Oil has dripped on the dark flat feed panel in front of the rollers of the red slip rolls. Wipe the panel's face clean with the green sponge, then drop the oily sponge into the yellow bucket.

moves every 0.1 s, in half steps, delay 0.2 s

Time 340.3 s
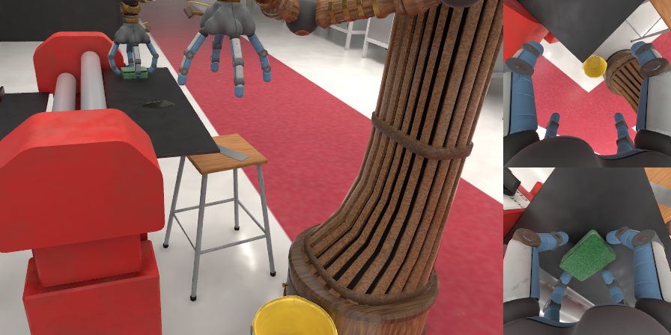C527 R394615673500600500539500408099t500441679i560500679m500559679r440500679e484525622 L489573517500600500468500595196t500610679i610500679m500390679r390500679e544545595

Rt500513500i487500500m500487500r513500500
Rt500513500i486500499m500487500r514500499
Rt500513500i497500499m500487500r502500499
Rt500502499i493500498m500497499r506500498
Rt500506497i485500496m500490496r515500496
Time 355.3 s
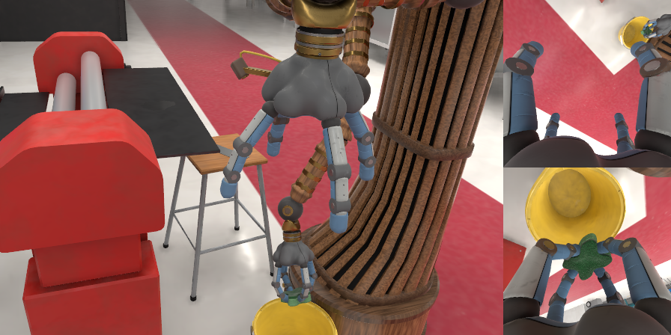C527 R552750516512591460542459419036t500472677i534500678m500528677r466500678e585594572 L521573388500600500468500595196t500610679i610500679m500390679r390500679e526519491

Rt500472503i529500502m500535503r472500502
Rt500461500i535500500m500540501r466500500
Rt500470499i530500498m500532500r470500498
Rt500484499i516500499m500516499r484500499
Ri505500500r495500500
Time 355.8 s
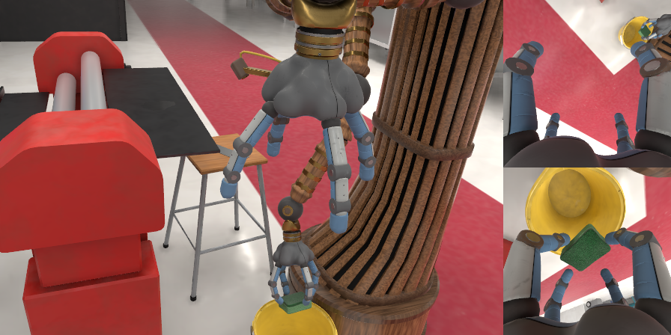C527 R552750516512591460542459419106t500437679i564500680m500562679r436500680e585594572 L521573388500600500468500595196t500610679i610500679m500390679r390500679e526519491

Ri499500500r501500500
R496488506
R485470515i499500500r501500500
R477452521
R471442528
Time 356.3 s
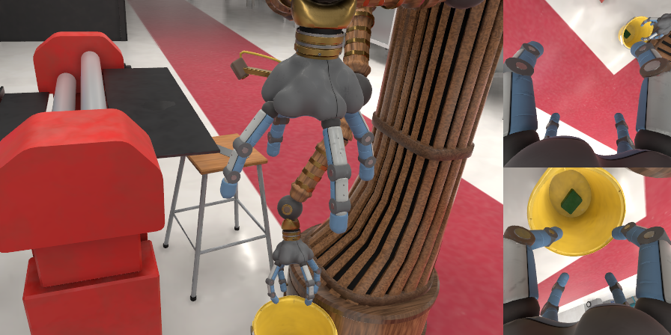C527 R551748517512591459542458419125t500428679i573500679m500572679r427500679e585593571 L521573388500600500468500595196t500610679i610500679m500390679r390500679e526519491

R466436532
R464434533
R467438530e510468474
R474448525
R482464519
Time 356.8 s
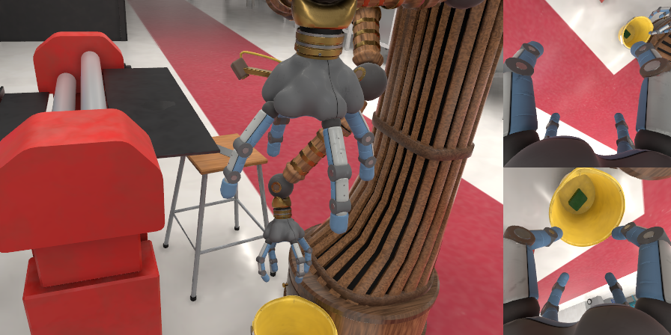C527 R542732525512591459542458419125t500428679i573500679m500572679r427500679e592582561 L522573388500600500468500595196t500610679i610500679m500390679r390500679e526519491

hold
hold
R501498502
hold
hold
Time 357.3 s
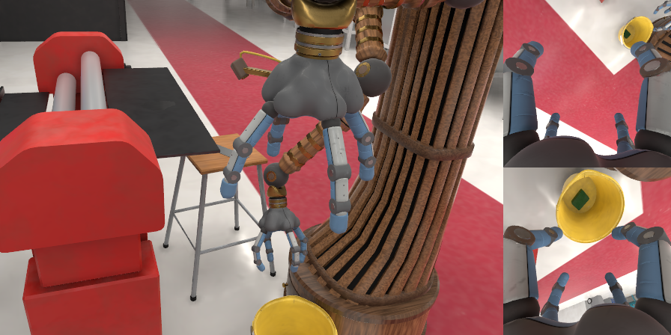C527 R539726528512591460542459419125t500428679i573500679m500572679r427500679e593578557 L521573388500600500468500595196t500610679i610500679m500390679r390500679e526519491

hold
hold
hold
hold
hold
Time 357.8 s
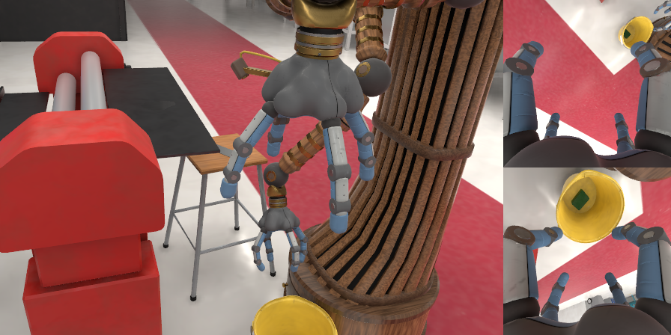C527 R539726528512591460542459419125t500428679i573500679m500572679r427500679e593578557 L521573388500600500468500595196t500610679i610500679m500390679r390500679e526519491

hold
hold
hold
hold
hold
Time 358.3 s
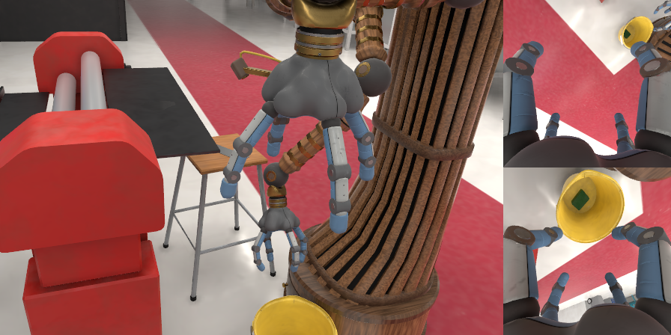C527 R539726528512591460542459419125t500428679i573500679m500572679r427500679e593578557 L521573388500600500468500595196t500610679i610500679m500390679r390500679e526519491

hold
hold
hold
hold
hold
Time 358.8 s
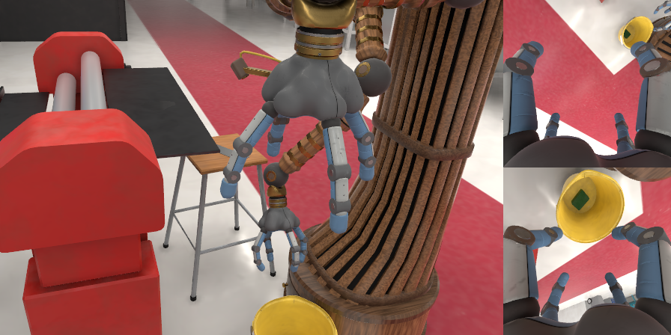C527 R539726528512591460542459419125t500428679i573500679m500572679r427500679e593578557 L521573388500600500468500595196t500610679i610500679m500390679r390500679e526519491

done
